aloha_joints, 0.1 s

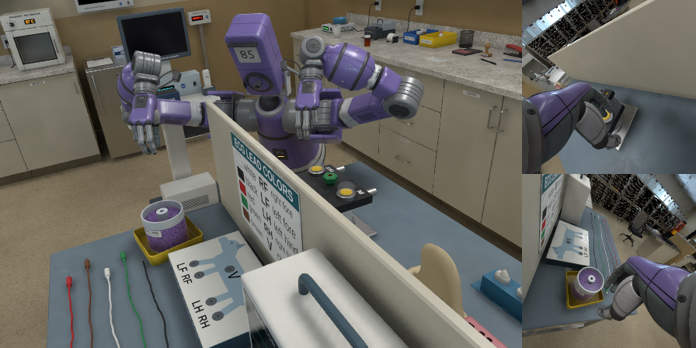R joints 147 50 -67 96 -94 98 -144, 536 -211 242, 1 0 -100, 99 17 1, 35, tips 15 21 125, 24 72 125, 6 72 126, -10 40 66. L joints 158 55 -65 126 101 -111 76, 383 177 229, 0 0 -100, -100 -7 0, 44, tips 15 -17 124, 24 -76 125, 6 -76 125, -10 -40 66. Torso joints 295. Base. Camera 1443 405 679, -83 -29 -47, -28 95 -10
[2.749, 0.959, -1.134, 2.201, 1.754, -1.945, 1.318, 0.46, 0.015, -0.017, 0.124, 0.024, -0.076, 0.125, 0.006, -0.076, 0.125, -0.010, -0.040, 0.066, 2.565, 0.878, -1.172, 1.676, -1.639, 1.712, -2.512, 0.37, 0.015, 0.021, 0.125, 0.024, 0.072, 0.125, 0.006, 0.072, 0.126, -0.010, 0.040, 0.066, 0.295, 0.000, 0.000, 0.000]

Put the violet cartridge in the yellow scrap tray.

[2.750, 0.959, -1.134, 2.201, 1.754, -1.945, 1.318, 0.46, 0.015, -0.017, 0.124, 0.024, -0.076, 0.125, 0.006, -0.076, 0.125, -0.010, -0.040, 0.066, 2.569, 0.880, -1.168, 1.675, -1.631, 1.721, -2.515, 0.37, 0.015, 0.021, 0.125, 0.024, 0.071, 0.125, 0.006, 0.072, 0.126, -0.010, 0.040, 0.065, 0.295, 0.000, 0.000, 0.000]
